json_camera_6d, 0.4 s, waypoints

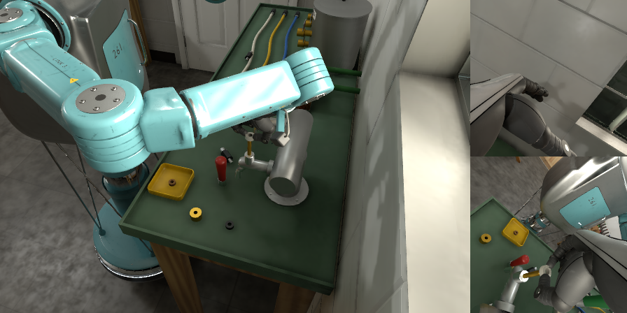R 33 -42 674, 13 53 84, -85 -38 37, 6, tips 18 31 107, 19 60 109, 6 45 65. L 63 -443 612, 33 88 -34, -94 27 -21, 96, tips 15 12 123, 21 -106 124, 4 -106 125. Base. Camera 704, -2 -68 -74
{"right": {"position": [0.033, -0.042, 0.674], "rotation": [-0.515, 0.760, -0.397, -0.847, -0.380, 0.372], "gripper": 0.006, "thumb": [0.018, 0.031, 0.107], "index": [0.019, 0.060, 0.109], "middle": [0.006, 0.045, 0.065]}, "left": {"position": [0.063, -0.443, 0.612], "rotation": [0.094, -0.388, -0.917, -0.938, 0.275, -0.213], "gripper": 0.096, "thumb": [0.015, 0.012, 0.123], "index": [0.021, -0.106, 0.124], "middle": [0.004, -0.106, 0.125]}, "base": [0.000, 0.000, 0.000]}

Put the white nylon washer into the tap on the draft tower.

{"right": {"position": [0.033, -0.039, 0.678], "rotation": [-0.515, 0.758, -0.399, -0.847, -0.381, 0.370], "gripper": 0.002, "thumb": [0.018, 0.032, 0.105], "index": [0.019, 0.055, 0.107], "middle": [0.006, 0.045, 0.065]}, "left": {"position": [0.063, -0.443, 0.612], "rotation": [0.094, -0.388, -0.917, -0.938, 0.275, -0.213], "gripper": 0.096, "thumb": [0.015, 0.012, 0.123], "index": [0.021, -0.106, 0.124], "middle": [0.004, -0.106, 0.125]}, "base": [0.000, 0.000, 0.000]}
